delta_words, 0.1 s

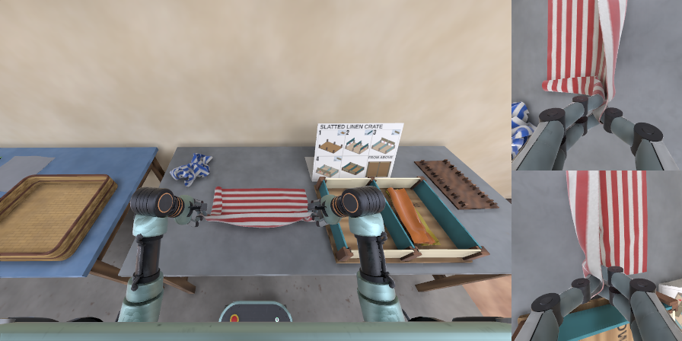R 212 576 302, -21 92 33, 0 -34 94, 0, tips 0 -5 145, 12 4 148, -12 4 147. L -201 576 301, 21 92 34, 0 34 -94, 0, tips 0 5 146, 12 -1 147, -12 -1 146. Base. Head 0 48. Camera 727, 0 74 67, 100 0 0

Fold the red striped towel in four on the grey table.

R down 3 near 3 tipnear 1t500529480i500473484m500475486 L left 1 down 4 near 2 tipnear 1 ccw 1 tipleft 1 open 1t500471480i500522486m500523486 B500500500
